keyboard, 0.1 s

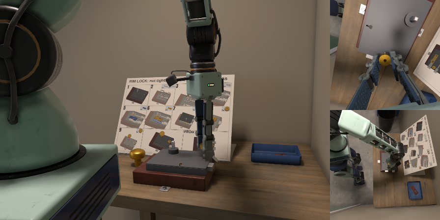R 95 201 680, 0 100 0, -26 0 97, 25. Base. Camera 304, -1 16 99, 100 5 0

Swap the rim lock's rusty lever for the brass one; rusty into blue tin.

> f3 x11
